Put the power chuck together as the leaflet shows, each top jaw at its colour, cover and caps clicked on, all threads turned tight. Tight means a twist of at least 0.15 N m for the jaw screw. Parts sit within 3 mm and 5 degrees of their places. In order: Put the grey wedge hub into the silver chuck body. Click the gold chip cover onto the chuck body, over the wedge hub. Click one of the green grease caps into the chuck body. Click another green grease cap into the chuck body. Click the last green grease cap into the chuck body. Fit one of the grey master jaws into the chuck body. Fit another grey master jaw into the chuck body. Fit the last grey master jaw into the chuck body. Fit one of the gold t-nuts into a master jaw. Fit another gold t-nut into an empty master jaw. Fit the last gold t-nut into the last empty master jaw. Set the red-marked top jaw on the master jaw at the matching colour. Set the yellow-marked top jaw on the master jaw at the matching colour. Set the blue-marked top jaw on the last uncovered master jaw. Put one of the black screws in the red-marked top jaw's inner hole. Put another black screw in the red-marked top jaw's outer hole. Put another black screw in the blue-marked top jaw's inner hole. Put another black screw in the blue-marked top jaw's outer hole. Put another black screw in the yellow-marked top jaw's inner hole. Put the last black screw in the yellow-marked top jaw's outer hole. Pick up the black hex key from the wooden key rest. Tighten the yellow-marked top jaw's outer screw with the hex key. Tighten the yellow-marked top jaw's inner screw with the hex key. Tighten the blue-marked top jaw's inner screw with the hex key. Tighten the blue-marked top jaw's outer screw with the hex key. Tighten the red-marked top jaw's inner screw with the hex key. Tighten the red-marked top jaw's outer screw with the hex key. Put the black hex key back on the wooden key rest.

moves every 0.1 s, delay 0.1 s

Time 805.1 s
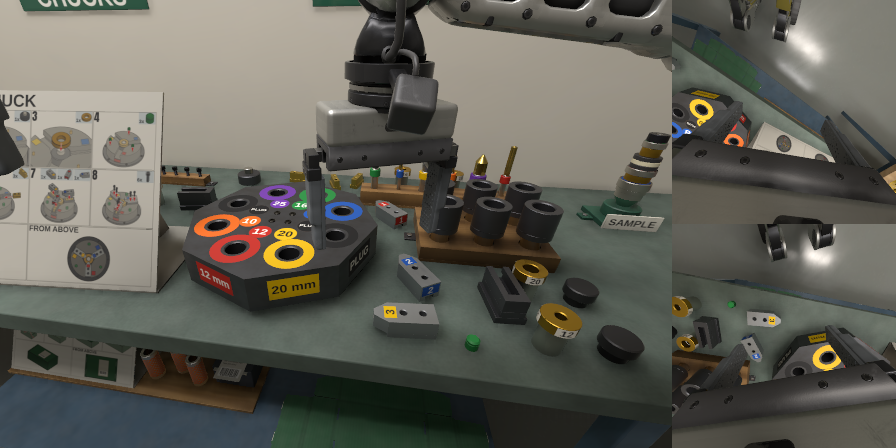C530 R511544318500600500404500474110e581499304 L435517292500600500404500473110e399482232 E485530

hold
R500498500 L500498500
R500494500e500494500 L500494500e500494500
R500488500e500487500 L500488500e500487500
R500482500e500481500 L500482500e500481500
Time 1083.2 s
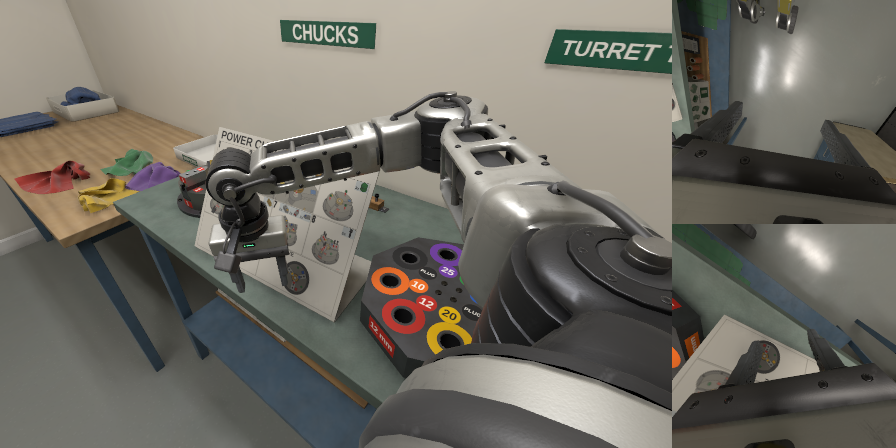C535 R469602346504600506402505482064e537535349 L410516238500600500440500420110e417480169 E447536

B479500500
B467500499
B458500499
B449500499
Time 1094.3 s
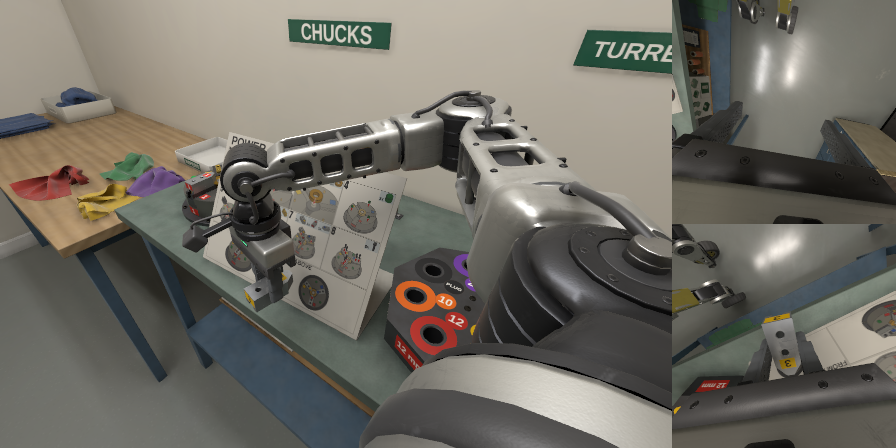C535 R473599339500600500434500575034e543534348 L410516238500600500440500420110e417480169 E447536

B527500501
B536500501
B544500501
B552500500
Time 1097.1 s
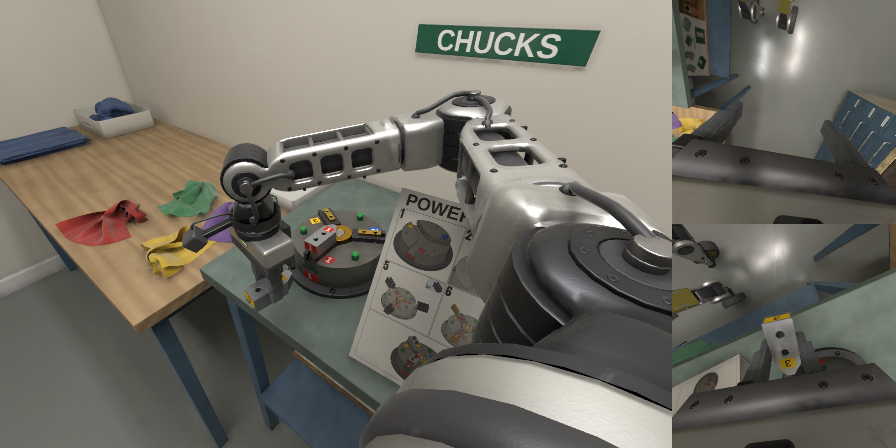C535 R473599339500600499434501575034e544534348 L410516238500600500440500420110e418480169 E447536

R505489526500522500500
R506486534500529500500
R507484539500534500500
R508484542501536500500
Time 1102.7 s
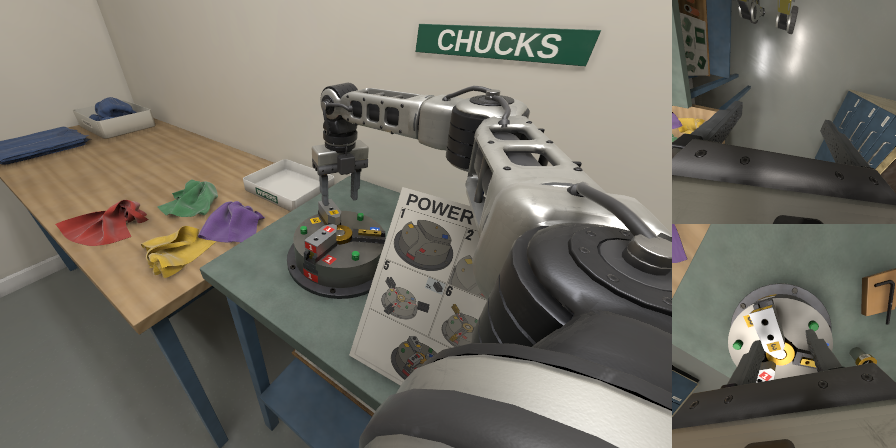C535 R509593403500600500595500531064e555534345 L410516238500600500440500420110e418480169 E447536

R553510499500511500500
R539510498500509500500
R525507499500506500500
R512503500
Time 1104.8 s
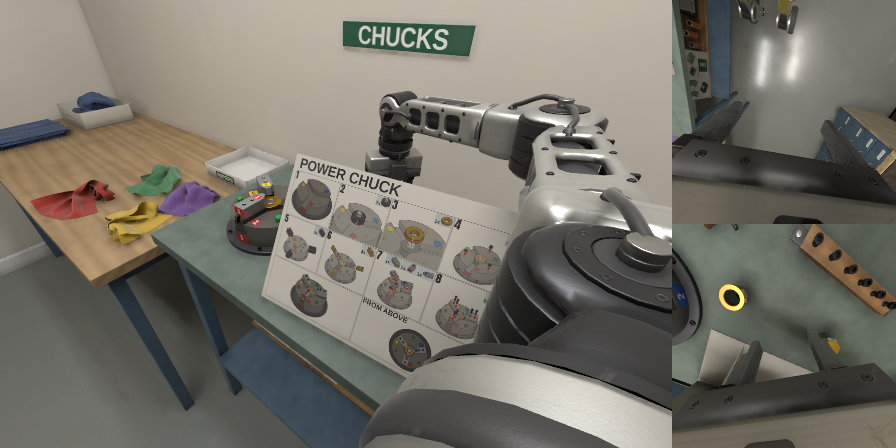C535 R531596403500600500599500515064e569535339 L410516238500600500440500420110e420480167 E447536

B439500500
B445500500
B451500499
B459500499
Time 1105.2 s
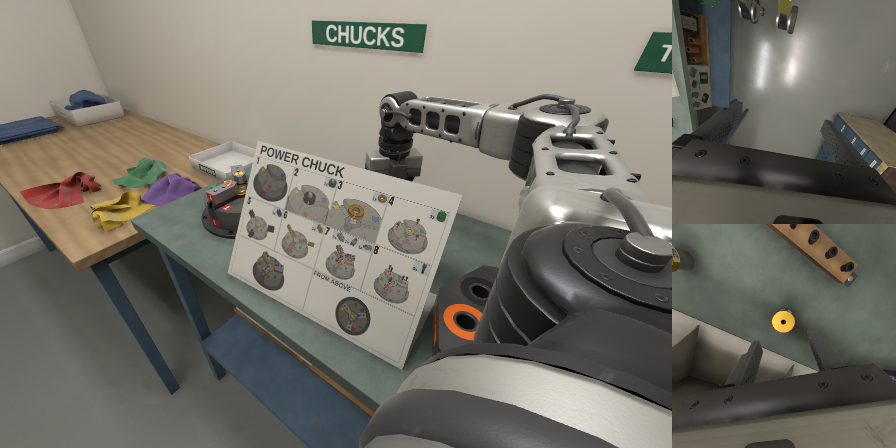C535 R531596403500600500599500515064e566535341 L410516238500600500440500420110e417480169 E447536

B467500500
B477500500
B487500500
B495500500
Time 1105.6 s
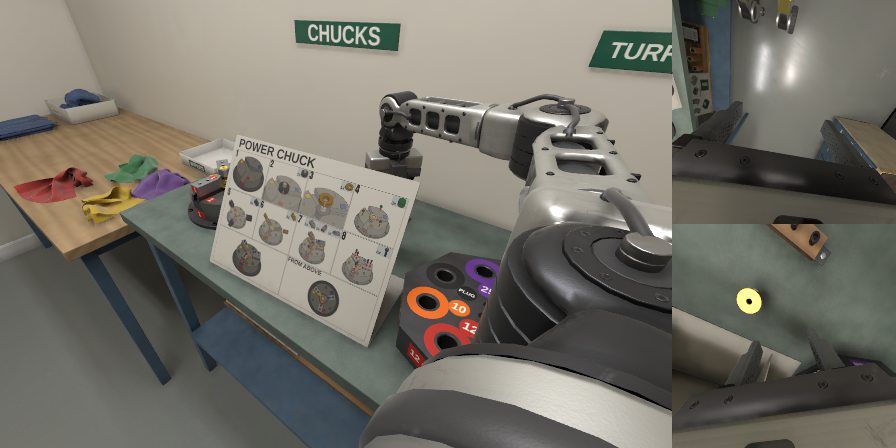C535 R531596403500600500599500515064e566535341 L410516238500600500440500420110e417480169 E447536

B493500500
B484500500
B473500500
B463500500
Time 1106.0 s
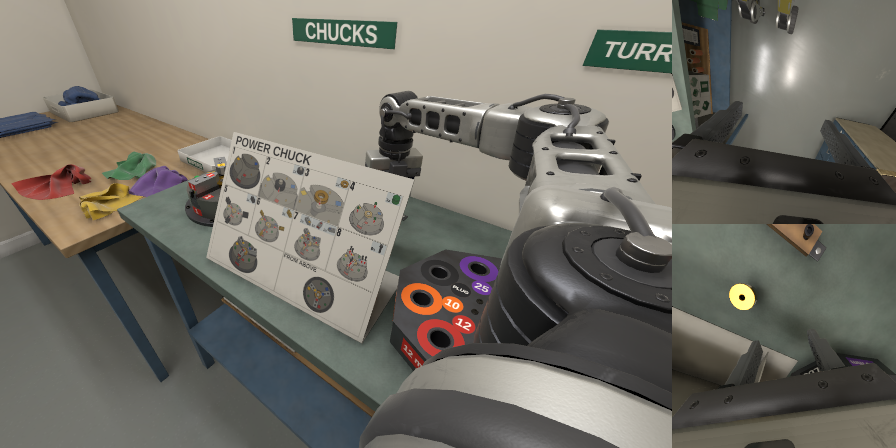C535 R531597403500600500599500515064e567535340 L410516238500600500440500420110e418480169 E447536

B454500500
B447500500
B441500500
B437500500
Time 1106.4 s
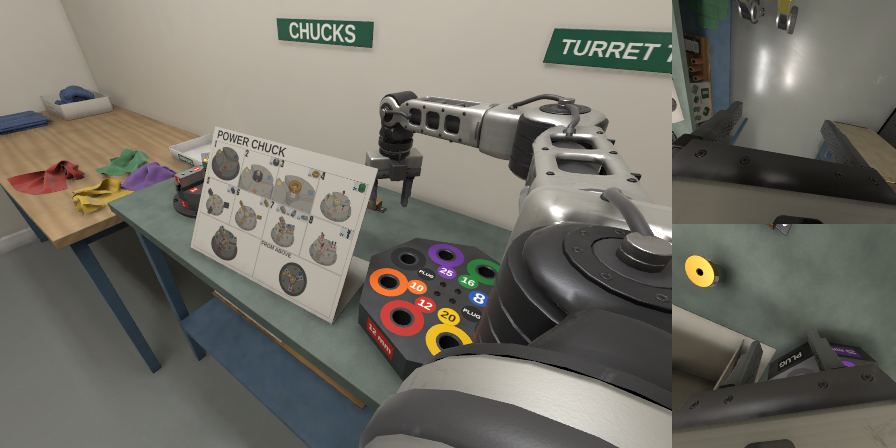C535 R531596403500600500599500515064e567535340 L410516238500600500440500420110e418480169 E447536

B433500500
B431500500
B431500500
B432500500
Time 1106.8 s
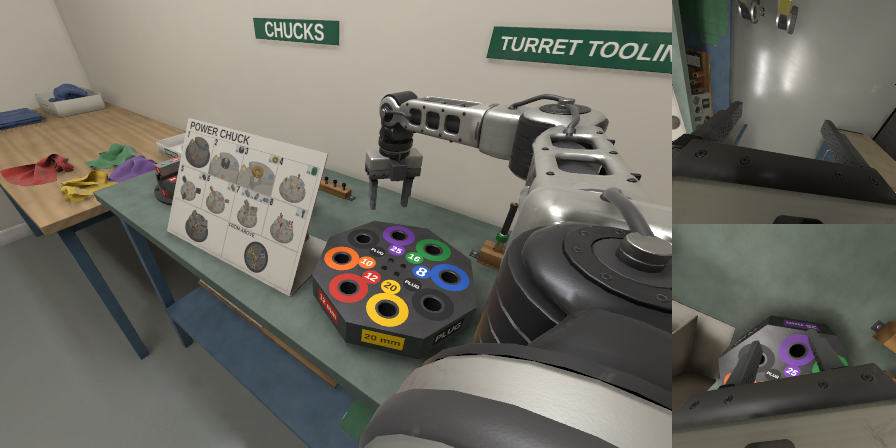C535 R531596403500600500599500515064e567535341 L410516238500600500440500420110e418480169 E447536

B434500500
B437500500
B442500500
B449500500
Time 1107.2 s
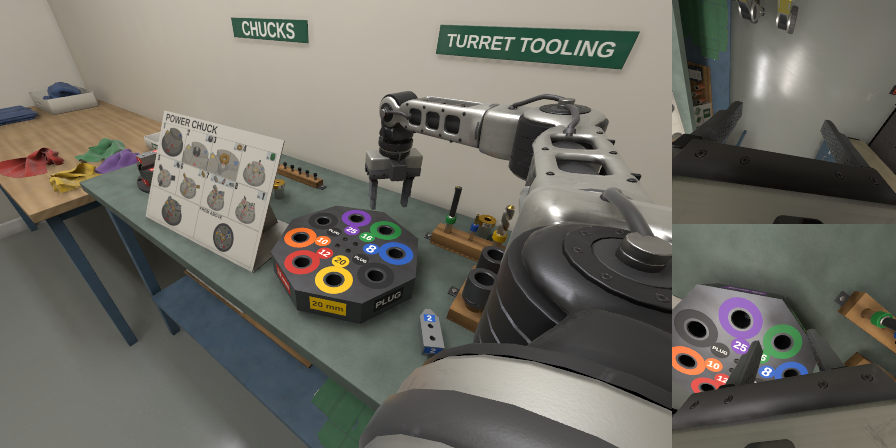C535 R531596403500600500599500515064e567535341 L410516238500600500440500420110e417480169 E447536

B457500500
B465500500
B474500500
B484500500
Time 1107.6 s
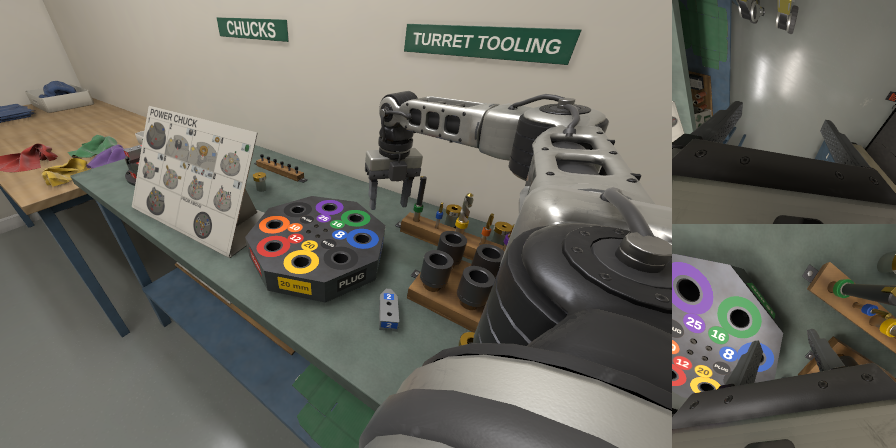C535 R531596403500600500599500515064e566535341 L410516238500600500440500420110e417480169 E447536

hold
hold
hold
hold
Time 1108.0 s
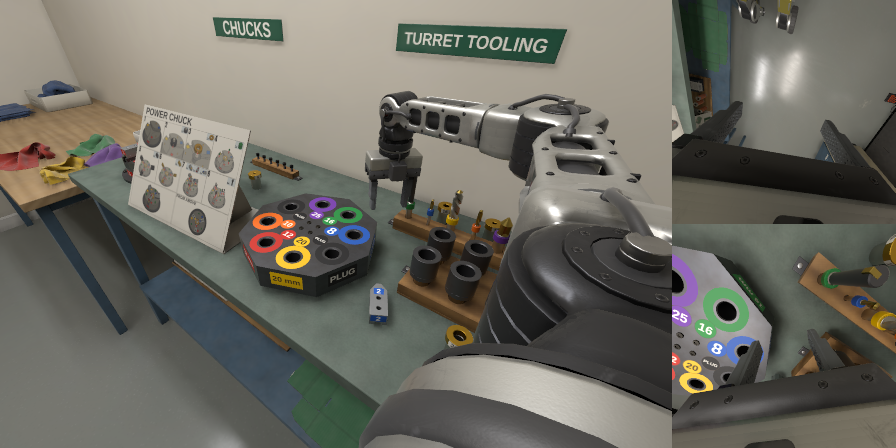C535 R531596403500600500599500515064e567535341 L410516238500600500440500420110e418480169 E447536

hold
hold
hold
R497499491500501500500
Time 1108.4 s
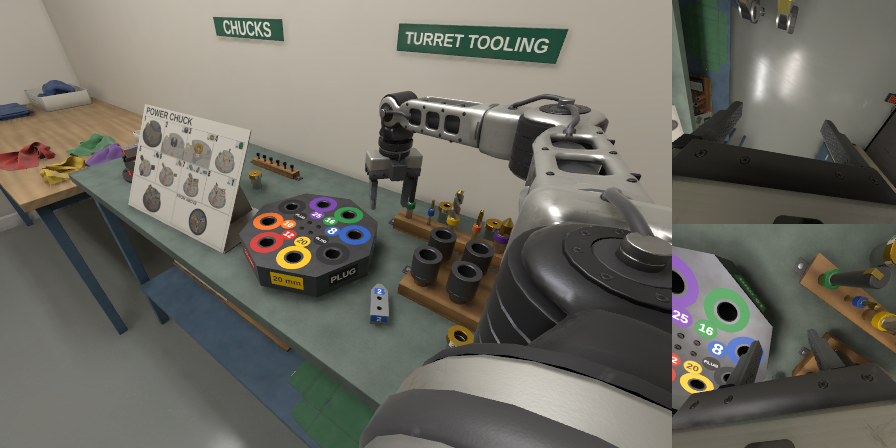C535 R531596403500600500599500515064e567535341 L410516238500600500440500420110e418480169 E447536

R494498480500503500500
R491496467500505500500
R489495456500506500500
R488494448500507500500
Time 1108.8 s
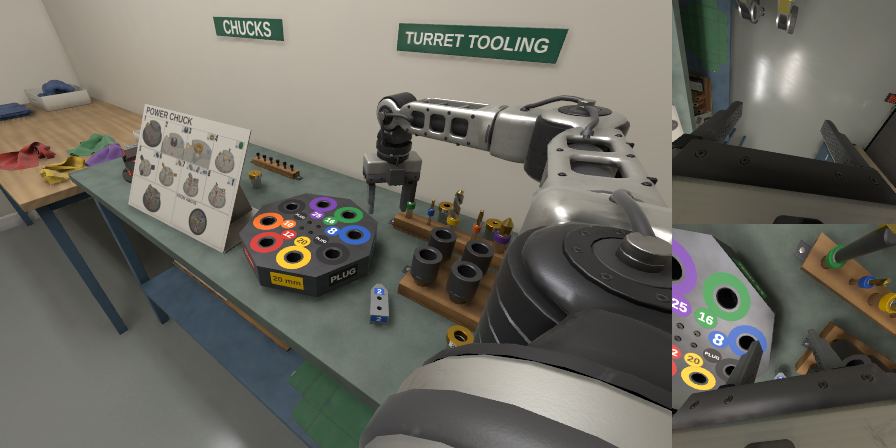C535 R528595392500600500599500510064e575534336 L410516238500600500440500420110e418480169 E447536

R488493444500507500500
R489495441499508500500
R490500442499508500500
R493514448499507500500
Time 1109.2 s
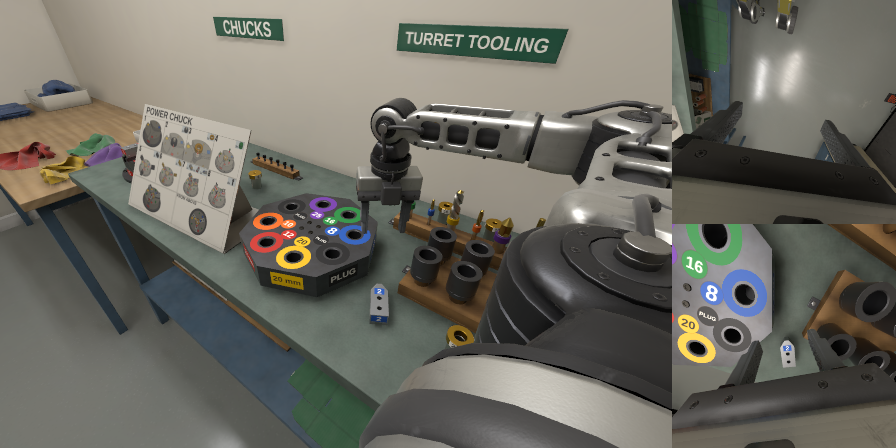C535 R524593371500600501600500501064e582534330 L410516238500600500440500420110e418480169 E447536

R496530456499506500500e510502490 Le500500500
R497540468499504501500
R497541479499503501500
R499533486
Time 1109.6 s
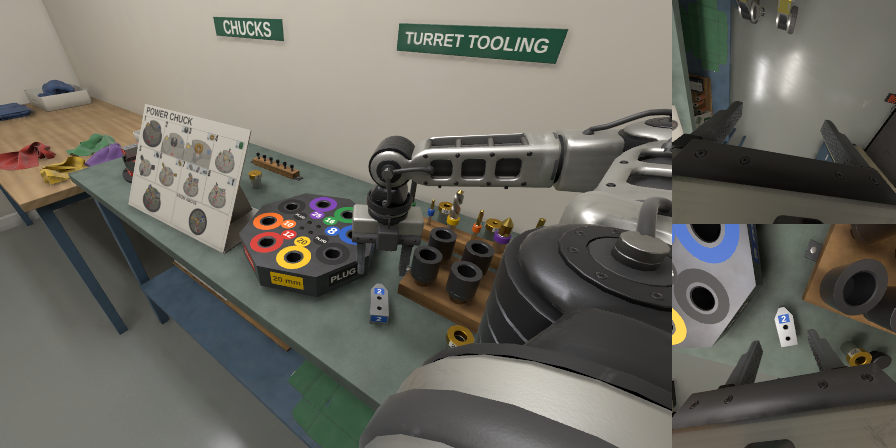C535 R521604353500600501600500492064e587534326 L410516238500600500440500420110e418480169 E447536

R500521491500501500500
R500510496
R500503499
R500500500
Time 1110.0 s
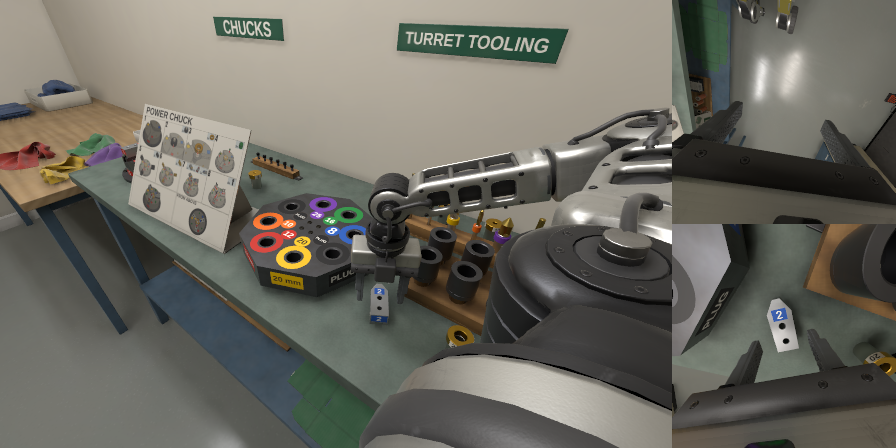C535 R521614348500600500599500490064e585534327 L410516238500600500440500420110e418480169 E447536

hold
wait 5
R499500501
hold
hold
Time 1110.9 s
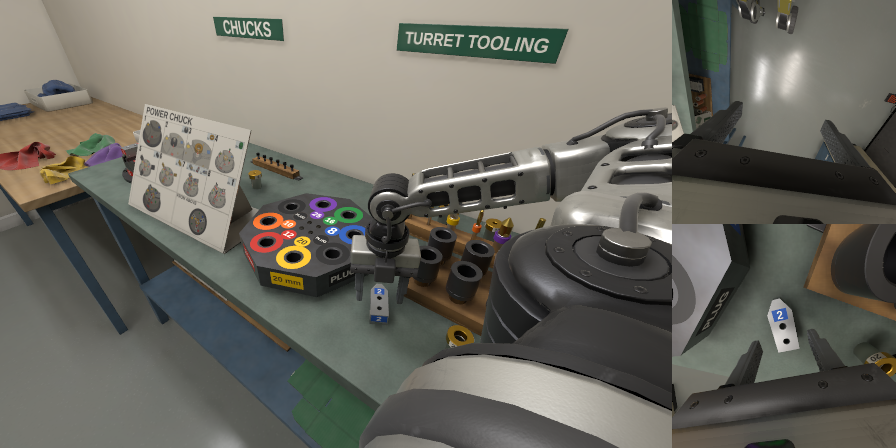C535 R521614349500600500599500490064e585534327 L410516238500600500440500420110e418480169 E447536

hold
R501506499500500500488
R501511499
R501514499
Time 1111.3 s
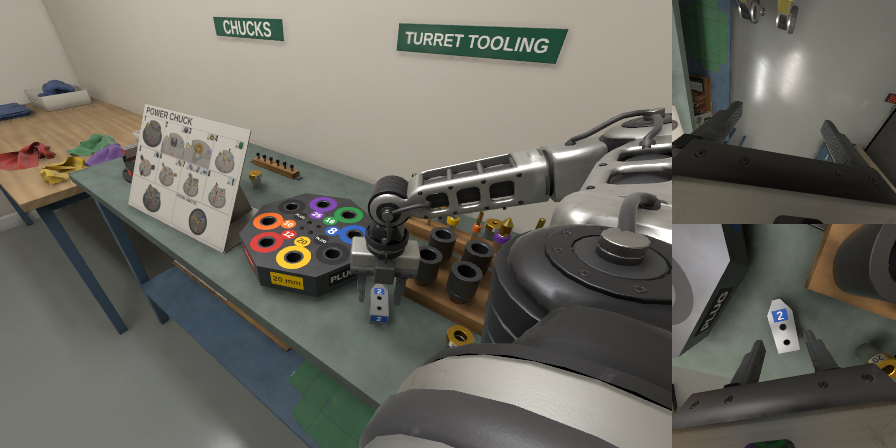C535 R521615348500600500599500490052e585534328 L410516238500600500440500420110e418480169 E447536

R500514500
R500513500
R500511500
R500507500
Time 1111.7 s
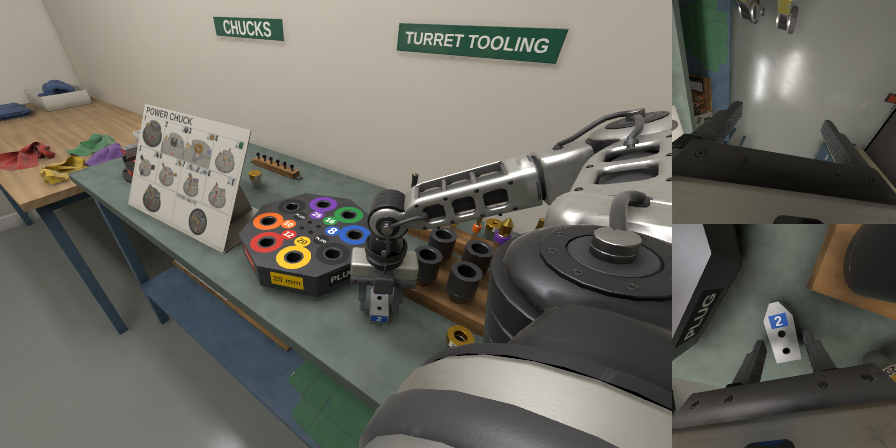C535 R521622348500600500599500490052e583534330 L410516238500600500440500420110e418480169 E447536

hold
hold
R500500500500500500460
R500500500500500500460
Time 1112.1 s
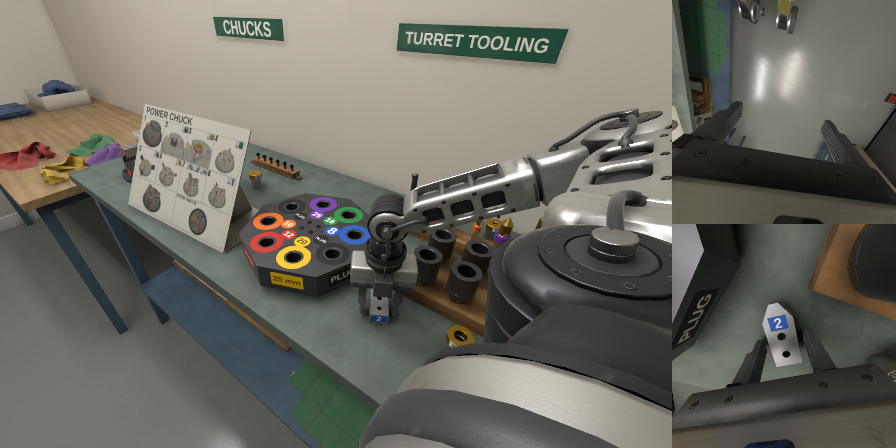C535 R521622348500600500599500490052e582534330 L410516238500600500440500420110e418480169 E447536

R500500500500500500460
hold
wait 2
R500488501
R500474502500499500500
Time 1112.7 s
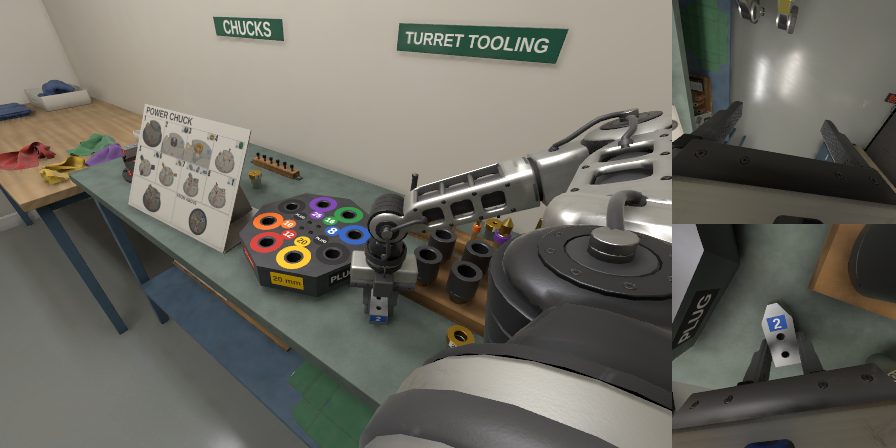C535 R521622348500600500599500490034e583534330 L410516238500600500440500420110e418480169 E447536

R499459508500495500500
R498450517500491500500e507501494
R497457535500481500500e497503503
R496472552500472500500e485503514
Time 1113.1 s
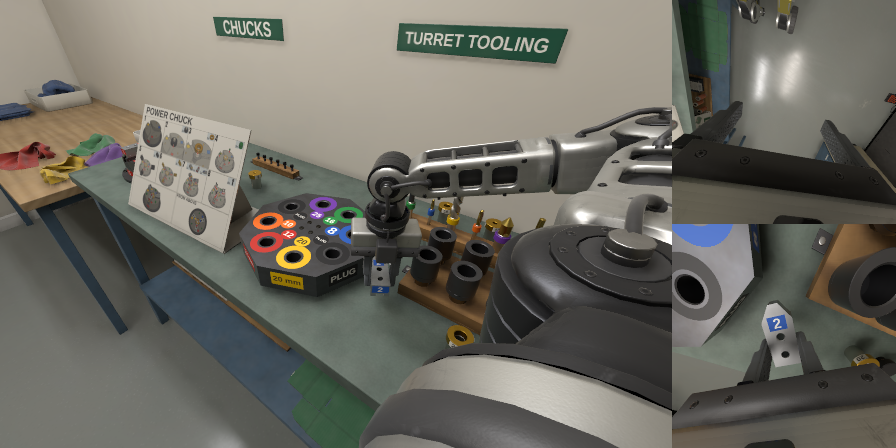C535 R521604354500600500600500500034e586533327 L410516238500600500440500420110e418480169 E447536

R496485562500467499500
R496491566500465499500
R497493567500464500500
R498494566501465500500
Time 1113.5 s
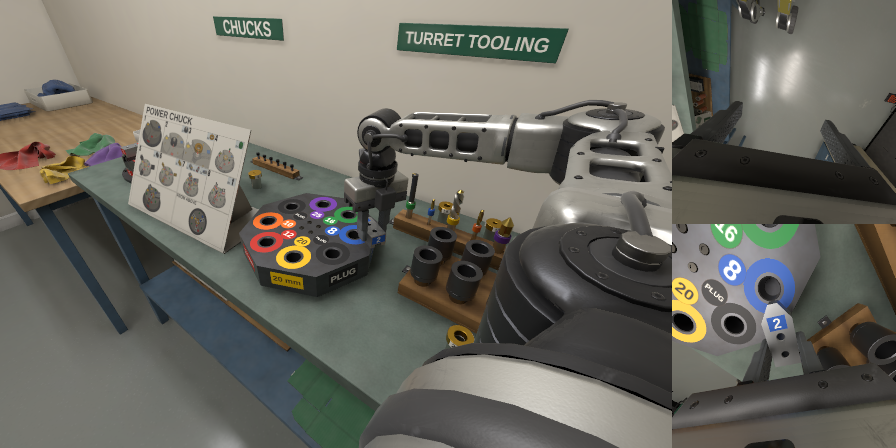C535 R519598380500600499588500547034e576534335 L410516238500600500440500420110e418480169 E447536

R499495562501467500500
R499495557501470500500
R499496544501476500500
R500498530502483500500
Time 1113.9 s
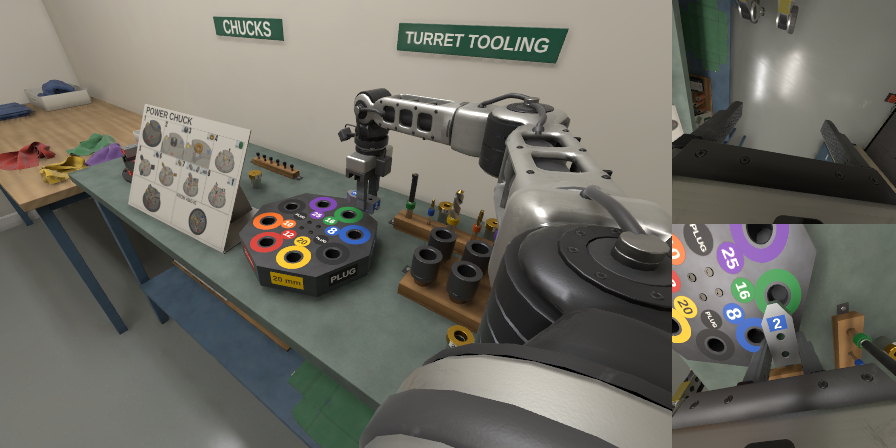C535 R518595405500600498558502581034e559535344 L410516238500600500440500420110e418480169 E447536

R501499516502491499500
hold
hold
hold
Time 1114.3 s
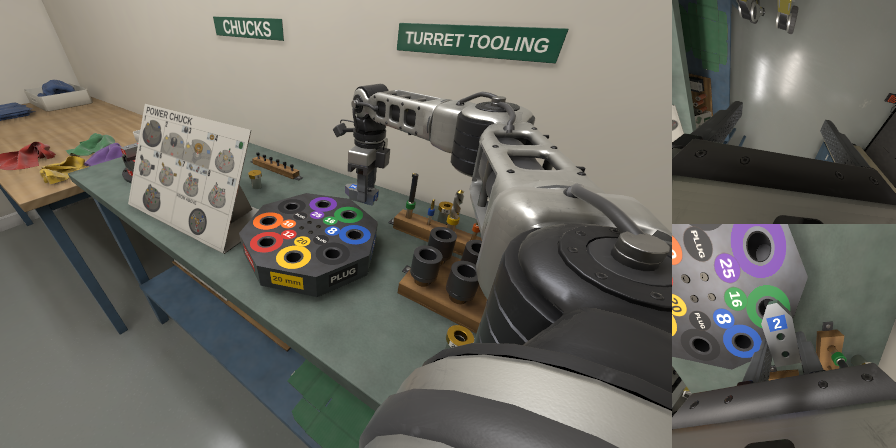C535 R518595411500600500548500588034e550536347 L410516238500600500440500420110e418480169 E447536

B502500500
B509500500
B519500501
B529500502
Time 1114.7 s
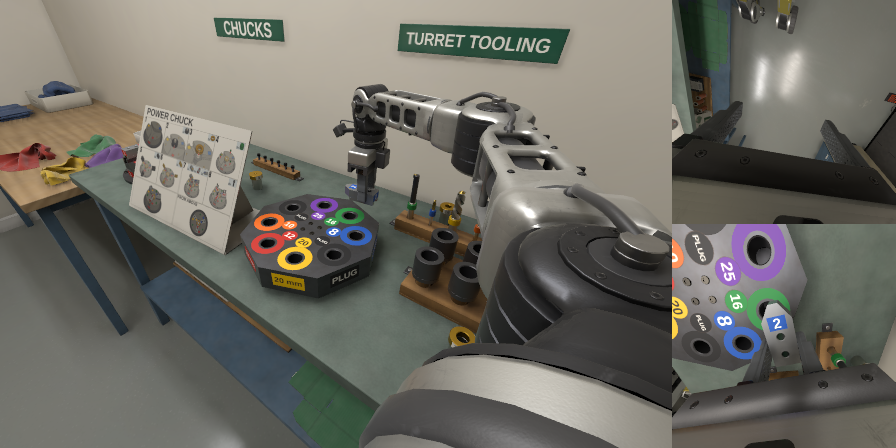C535 R518595411500600500548500587034e550536347 L410515238500600500440500420110e418480169 E447536

B539500502
B548500502
B555500502
B560500503
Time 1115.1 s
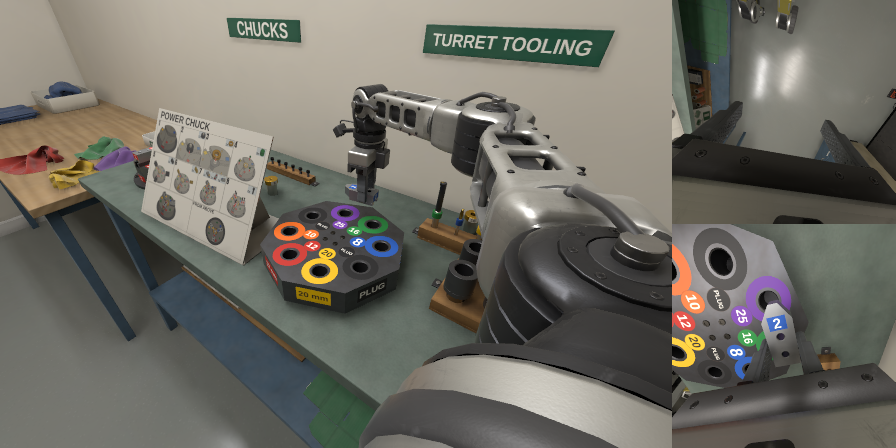C535 R518595411500600500548500587034e552536345 L410516238500600500440500420110e420480167 E447536

B564500503
B567500503
B569501503
B568501504
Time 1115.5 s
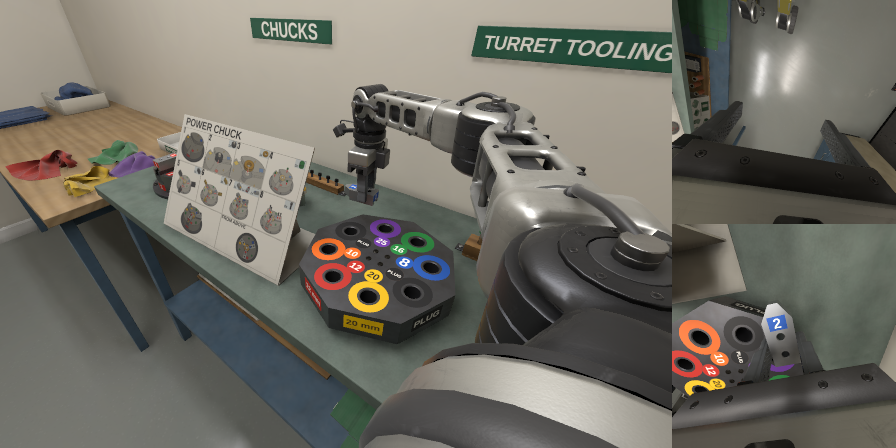C535 R518595411501600500548500587034e553536344 L410516238500600500440500420110e420480167 E447536

B566500504
B562500503
R501499500500500501500 B557500502
B550500502
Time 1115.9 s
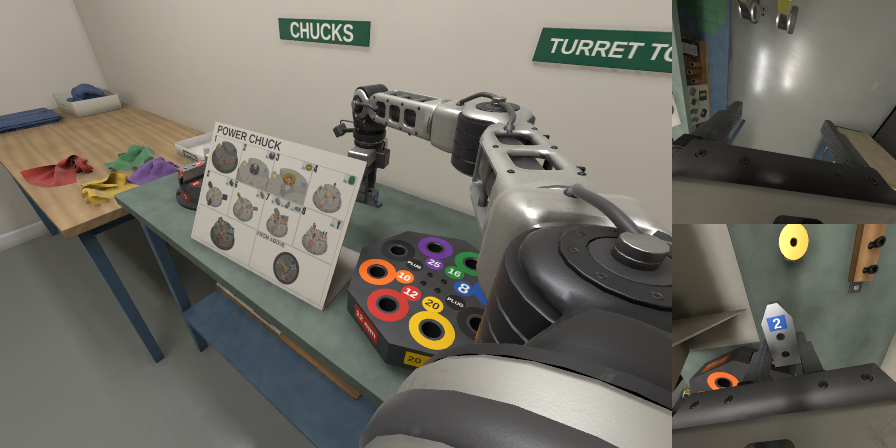C535 R518595411501600500548500587034e553536345 L410516238500600500440500420110e420480167 E447536

B542500502
B533500502
B523500501
B512500501
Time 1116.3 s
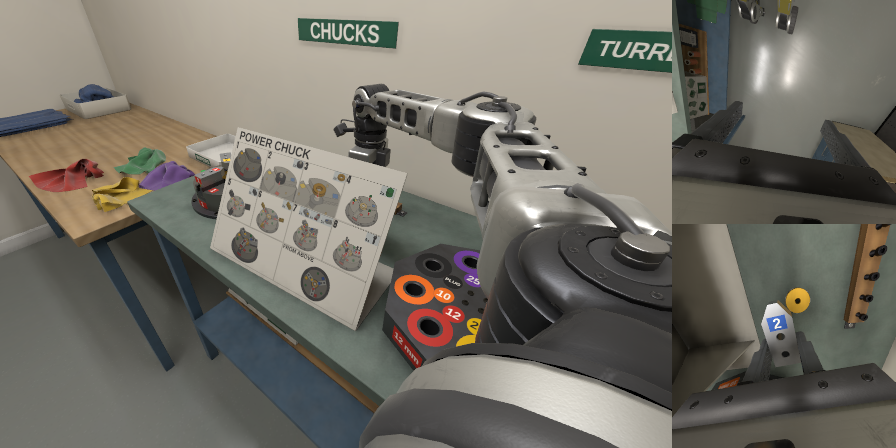C535 R519595411500600500548500587034e551536346 L410516238500600500440500420110e418480169 E447536

B505500500
B508500500
B518500499
B530500499
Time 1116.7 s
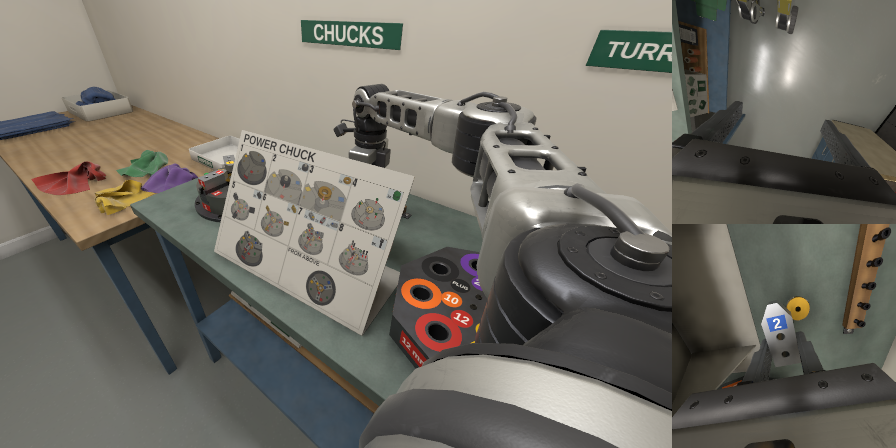C535 R518595411500600500548500587034e550536347 L410515238500600500440500420110e418480169 E447536

B540500499
B548500499
R499500500 B555500498
B561500498
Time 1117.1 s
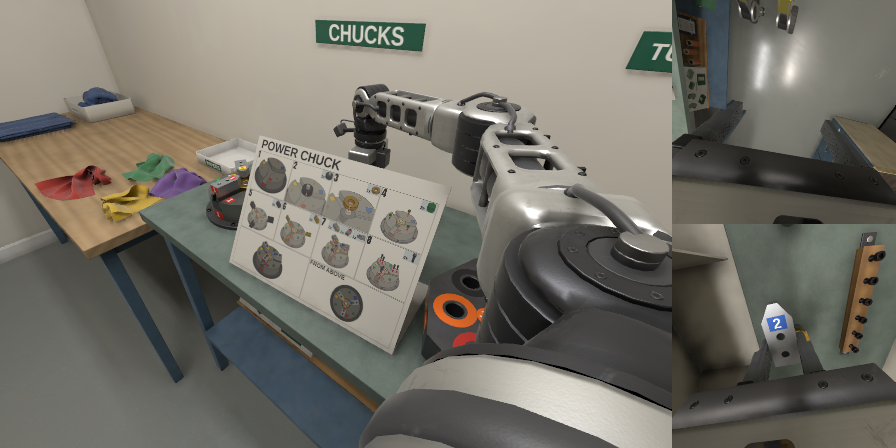C535 R518595411500600500548500587034e552536345 L410516238500600500440500420110e420480167 E447536

B565500498
B568500498
B568500497
B568500497
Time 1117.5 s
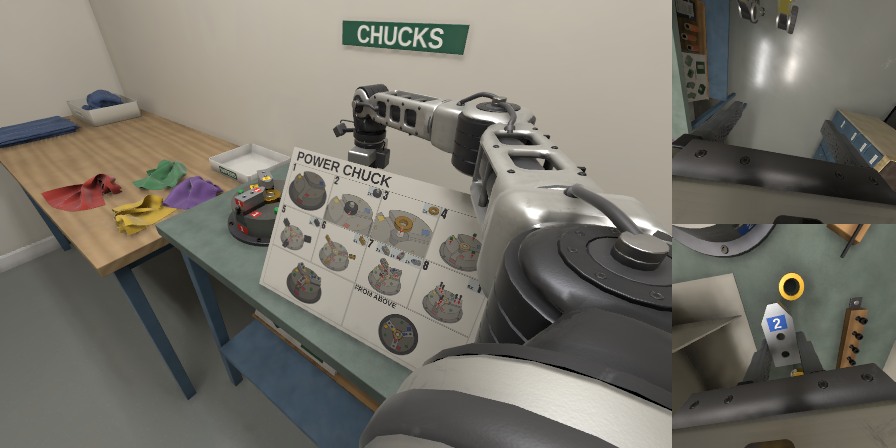C535 R518595411500600500548500587034e553536345 L410516238500600500440500420110e421480167 E447536

B565500498
B562500498
B556499498
B549499498
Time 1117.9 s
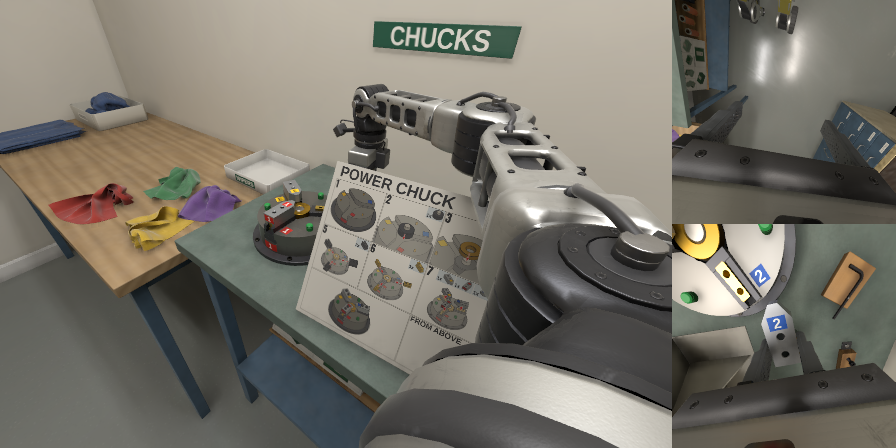C535 R518595411500600500548500587034e553536345 L410516238500600500440500420110e420480167 E447536

B541500499
B532500499
B522500500
B512500500
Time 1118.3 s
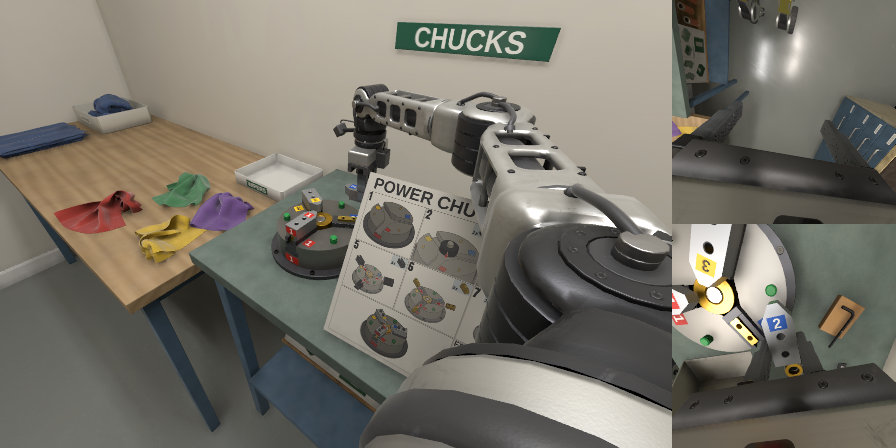C535 R518595411500600500549500587034e551536346 L410516238500600500440500420110e418480169 E447536

hold
hold
hold
hold
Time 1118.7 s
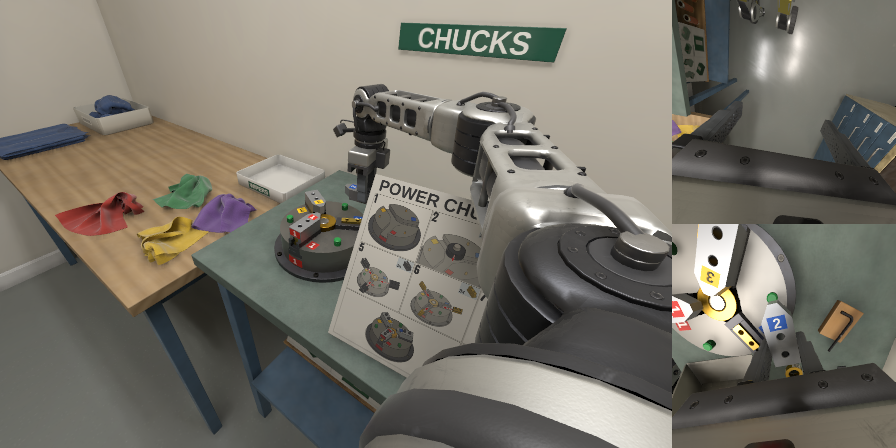C535 R518595411500600500548500587034e550536347 L410516238500600500440500420110e417480169 E447536

hold
hold
hold
R497497494500495500500
R494494488500490500500
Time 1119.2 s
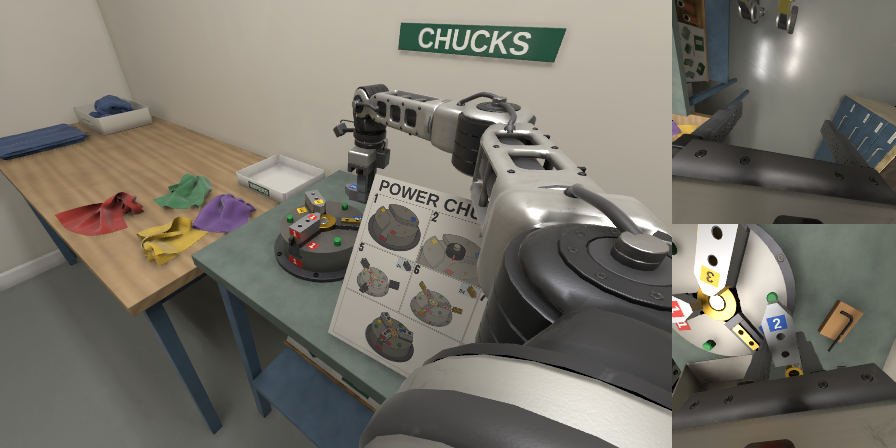C535 R518595411500600500548500587034e550536347 L410516238500600500440500420110e418480169 E447536

R490490479500484500500
R487490474500479500500
R488500475500480500500
R490512480499484500500
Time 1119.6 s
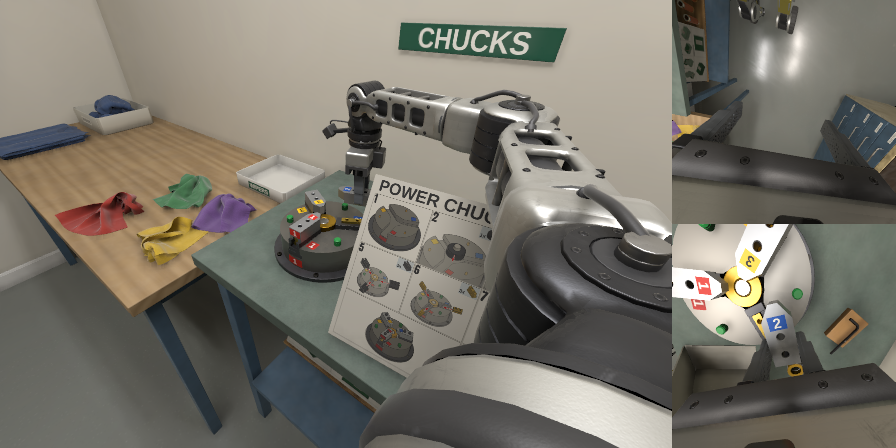C535 R514592403500600500528500596034e557535345 L410516238500600500440500420110e418480169 E447536

R494518488499491500500
R498515496
R500508500
R500503500
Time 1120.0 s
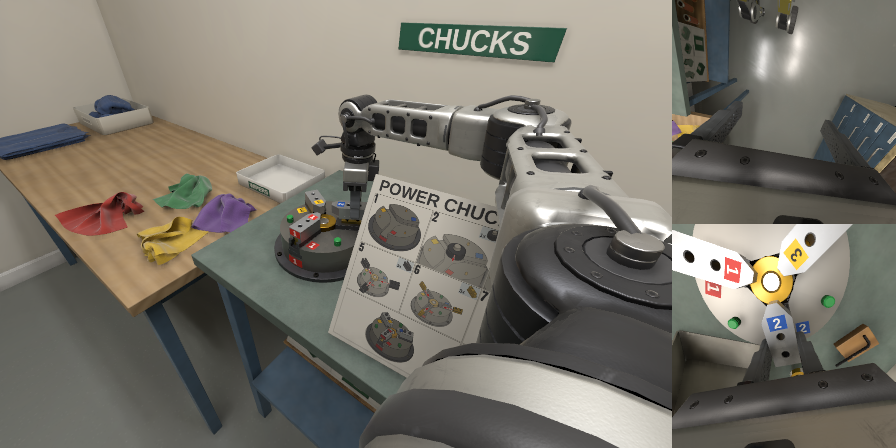C535 R512598397500600500513500599034e559536344 L410516238500600500440500420110e418480169 E447536

R500500500
hold
hold
hold
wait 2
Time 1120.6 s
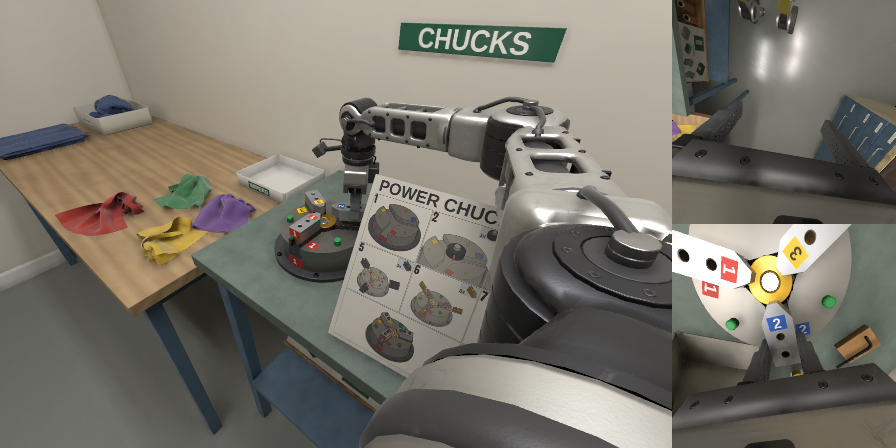C535 R512598397500600500513500599034e559536344 L410516238500600500440500420110e418480169 E447536

hold
R500499499
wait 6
R499501500500499500500
R498503500
R498504500
R498504500
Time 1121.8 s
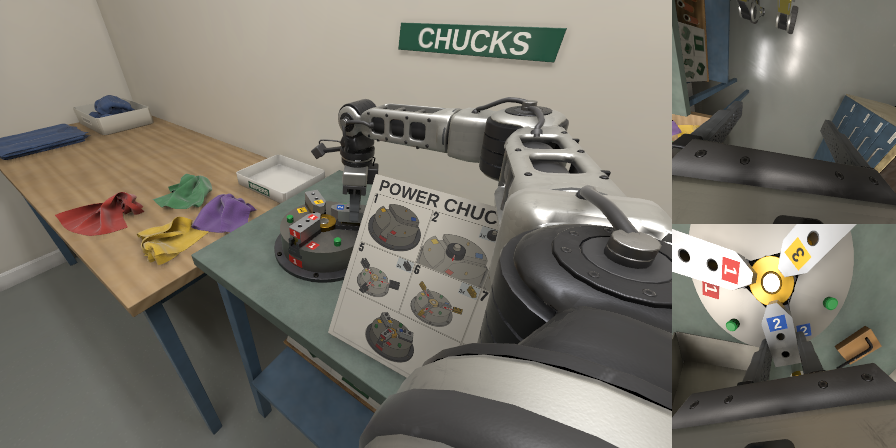C535 R511599397500600500512500599034e559536344 L410516238500600500440500420110e418480169 E447536

R499504500
R500503500
hold
R500500500
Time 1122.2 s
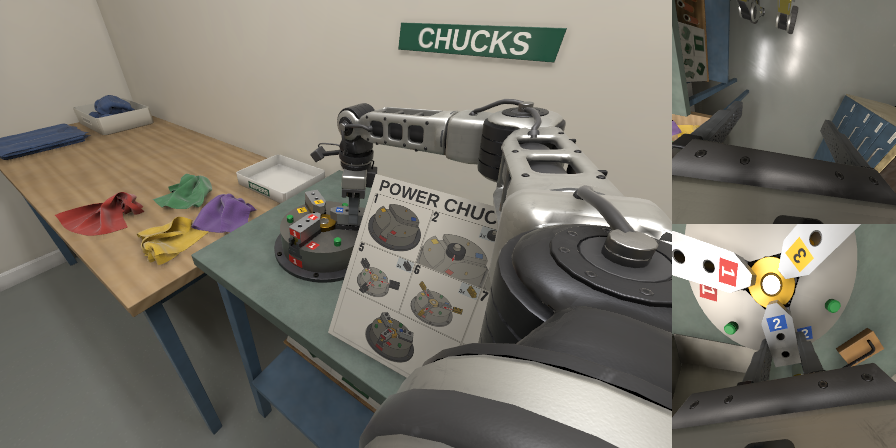C535 R511601397500600500512500599034e558537344 L410516238500600500440500420110e418480169 E447536

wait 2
R500502499
R500503499
R500502500
hold
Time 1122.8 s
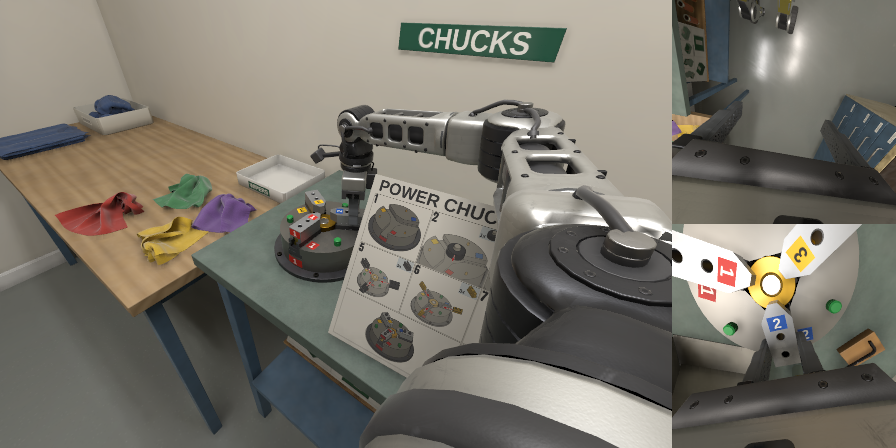C535 R511602397500600500512500599034e558537344 L410516238500600500440500420110e418480169 E447536

hold
R500501500500500500510
R500501500500500500508
hold
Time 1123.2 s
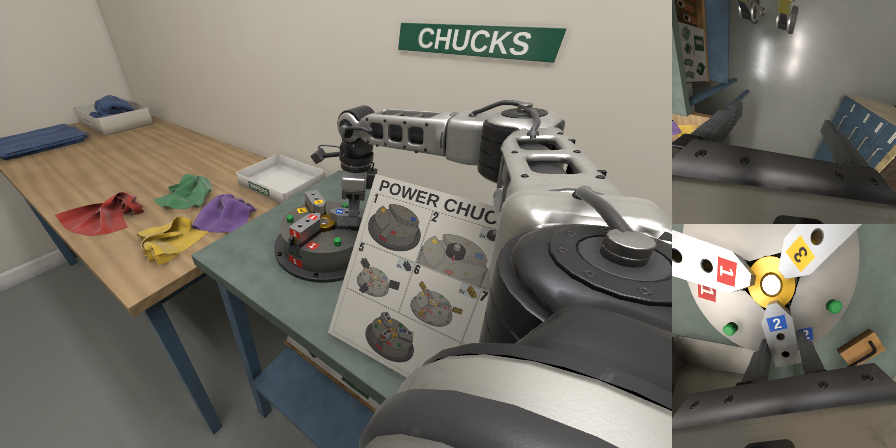C535 R511602397500600500512500599044e558537344 L410516238500600500440500420110e418480169 E447536

hold
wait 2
R500490500
R501481500
R507476500500501500500
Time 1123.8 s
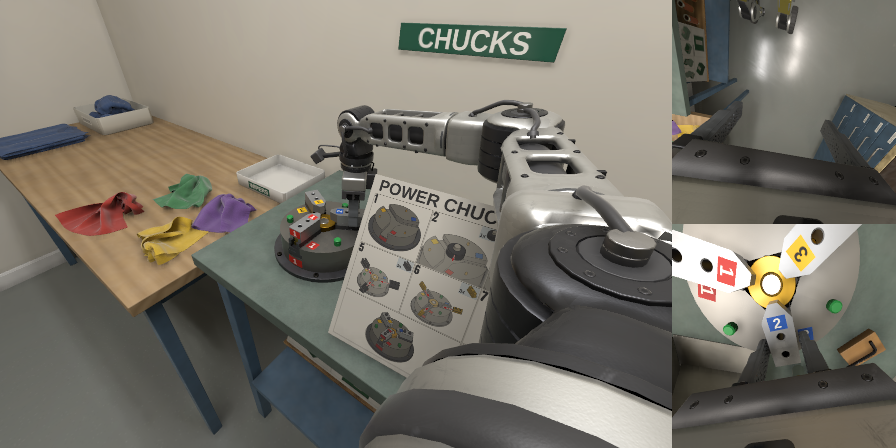C535 R511601397500600500512500599042e558537344 L410516238500600500440500420110e418480169 E447536

R515478500500502500497
R533490501500506500500
R549504502500509500500
R557515501500510500500
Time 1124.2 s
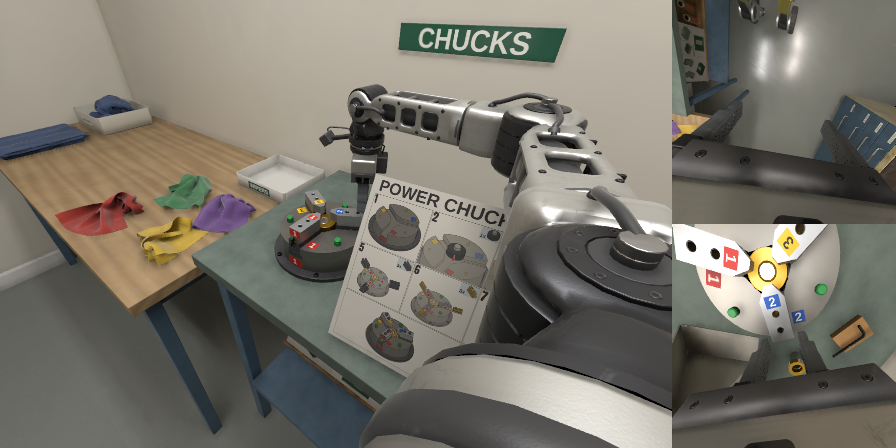C535 R518593398500600500516500599039e564535342 L410516238500600500440500420110e418480169 E447536

R555520500500510500500
R551521499500509500500
R545519499500508500500
R534514499500506500500
